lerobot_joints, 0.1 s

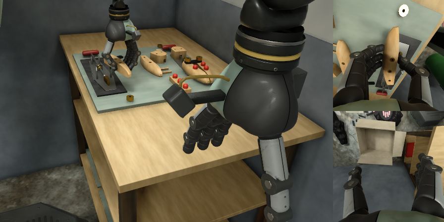R joints 6 120 -21 106 -67 25 15, 375 -571 220, 0 0 -100, 0 100 0, 126, tips 0 -75 145, 23 74 147, 0 74 147, -23 74 147. L joints 114 16 -126 121 -54 4 -159, 429 81 89, 2 -1 -100, -98 -22 -2, 27, tips 0 25 144, 23 -17 146, 0 -20 146, -23 -20 147. Torso joints 747. Base. Camera 181 -767 467, 38 76 -53, 91 -41 6
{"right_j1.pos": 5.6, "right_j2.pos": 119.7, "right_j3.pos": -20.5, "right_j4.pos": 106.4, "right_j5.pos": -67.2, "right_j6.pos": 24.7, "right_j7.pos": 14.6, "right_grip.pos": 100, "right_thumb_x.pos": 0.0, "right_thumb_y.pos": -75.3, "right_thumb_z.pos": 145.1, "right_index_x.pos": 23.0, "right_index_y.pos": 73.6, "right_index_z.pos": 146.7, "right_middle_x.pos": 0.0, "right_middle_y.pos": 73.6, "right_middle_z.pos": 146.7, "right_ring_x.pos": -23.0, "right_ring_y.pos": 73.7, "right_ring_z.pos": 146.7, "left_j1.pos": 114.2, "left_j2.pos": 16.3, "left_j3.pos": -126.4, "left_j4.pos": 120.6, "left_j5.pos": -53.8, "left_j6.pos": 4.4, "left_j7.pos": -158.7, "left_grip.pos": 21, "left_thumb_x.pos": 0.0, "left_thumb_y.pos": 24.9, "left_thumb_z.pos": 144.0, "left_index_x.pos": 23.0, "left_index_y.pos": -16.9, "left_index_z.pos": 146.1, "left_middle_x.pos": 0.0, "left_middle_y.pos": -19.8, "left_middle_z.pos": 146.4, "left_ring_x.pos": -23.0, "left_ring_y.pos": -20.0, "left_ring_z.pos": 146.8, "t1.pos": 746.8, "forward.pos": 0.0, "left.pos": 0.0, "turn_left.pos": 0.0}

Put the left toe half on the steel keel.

{"right_j1.pos": 5.6, "right_j2.pos": 119.7, "right_j3.pos": -20.6, "right_j4.pos": 106.4, "right_j5.pos": -67.2, "right_j6.pos": 24.7, "right_j7.pos": 14.6, "right_grip.pos": 100, "right_thumb_x.pos": 0.0, "right_thumb_y.pos": -75.3, "right_thumb_z.pos": 145.1, "right_index_x.pos": 23.0, "right_index_y.pos": 73.6, "right_index_z.pos": 146.8, "right_middle_x.pos": 0.0, "right_middle_y.pos": 73.6, "right_middle_z.pos": 146.8, "right_ring_x.pos": -23.0, "right_ring_y.pos": 73.6, "right_ring_z.pos": 146.8, "left_j1.pos": 113.8, "left_j2.pos": 16.5, "left_j3.pos": -126.8, "left_j4.pos": 120.8, "left_j5.pos": -53.3, "left_j6.pos": 3.2, "left_j7.pos": -159.0, "left_grip.pos": 10, "left_thumb_x.pos": 0.0, "left_thumb_y.pos": -8.2, "left_thumb_z.pos": 127.9, "left_index_x.pos": 23.0, "left_index_y.pos": 2.0, "left_index_z.pos": 138.1, "left_middle_x.pos": 0.0, "left_middle_y.pos": 1.2, "left_middle_z.pos": 138.4, "left_ring_x.pos": -23.0, "left_ring_y.pos": 1.9, "left_ring_z.pos": 137.9, "t1.pos": 746.9, "forward.pos": 0.0, "left.pos": 0.1, "turn_left.pos": 0.0}
